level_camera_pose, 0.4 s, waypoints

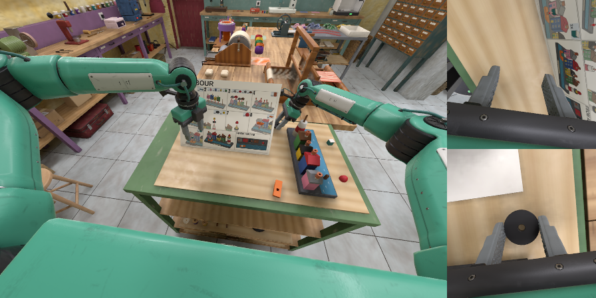R 283 507 597, -35 94 4, 10 -1 99, 44. L -109 386 408, 0 100 0, 61 0 79, 57. Base. Camera 555, 0 76 65, 100 0 0
R571627399465594504510499599044 L473597352500600500561500579057 B500500500

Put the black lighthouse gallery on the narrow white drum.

R576594395465594505512500599034 L473596352
